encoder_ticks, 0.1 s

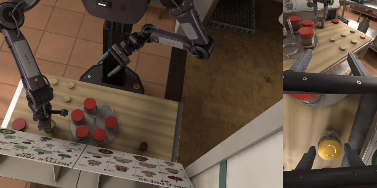R joints 91 22 -126 68 -57 13 35, 569 -187 970, 0 0 -100, 97 25 0, 63. L joints 20 45 -119 122 65 -12 -164, 251 -3 1010, 71 -61 -34, -65 -76 0, 79. Torso joints 906. Base. Camera 948 137 2227, -44 4 -90, -16 98 13
3087,2299,616,2826,1402,2198,2449,63,2279,2563,693,3437,2792,1910,177,79,906,0,0,2048

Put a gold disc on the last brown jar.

3086,2299,616,2825,1402,2199,2448,72,2279,2563,693,3436,2792,1910,178,79,906,0,0,2048
